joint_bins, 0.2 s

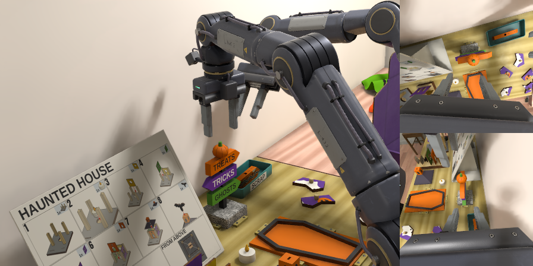R joints 7 46 1 52 21 86 81, 607 -179 227, -2 67 -74, 100 2 0, 34. L joints -34 54 -12 45 -8 91 -172, 570 -15 253, 0 0 -100, -32 -95 0, 60. Torso joints 504. Base. Camera -208 1091 803, 56 -74 -38, -81 -59 -5

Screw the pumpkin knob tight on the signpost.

128 128 128 127 128 128 128 79 129 109 131 150 123 125 127 139 128 128 128 128
